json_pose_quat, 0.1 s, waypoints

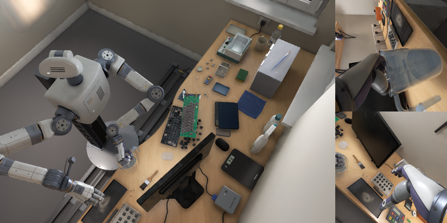R 349 -428 324, 0 0 -100, 100 8 0, 96, tips 15 -12 123, 21 106 124, 4 106 125, -13 107 122, -28 104 102. L 397 -177 122, 76 8 -64, -11 99 0, 4, tips 18 -32 108, 19 -59 108, 7 -43 72, -10 -40 64, -21 -40 57. Base. Camera 807 -446 1568, -22 40 -89, 91 42 -3
{"right": {"position": [0.349, -0.428, 0.324], "rotation": [0.002, -0.676, -0.736, -0.001], "gripper": 0.096, "thumb": [0.015, -0.012, 0.123], "index": [0.021, 0.106, 0.124], "middle": [0.004, 0.106, 0.125], "ring": [-0.013, 0.107, 0.122], "little": [-0.028, 0.104, 0.102]}, "left": {"position": [0.397, -0.177, 0.122], "rotation": [0.423, -0.051, 0.905, 0.022], "gripper": 0.004, "thumb": [0.018, -0.032, 0.108], "index": [0.019, -0.059, 0.108], "middle": [0.007, -0.043, 0.072], "ring": [-0.010, -0.040, 0.064], "little": [-0.021, -0.040, 0.057]}, "base": [0.000, 0.000, 0.000]}

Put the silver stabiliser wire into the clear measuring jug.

{"right": {"position": [0.350, -0.428, 0.323], "rotation": [0.002, -0.672, -0.741, 0.000]}, "left": {"position": [0.393, -0.179, 0.137], "rotation": [0.420, -0.057, 0.905, 0.025], "gripper": 0.008, "thumb": [0.018, -0.029, 0.107], "index": [0.019, -0.060, 0.108], "middle": [0.006, -0.043, 0.074], "ring": [-0.010, -0.040, 0.066], "little": [-0.021, -0.040, 0.059]}}
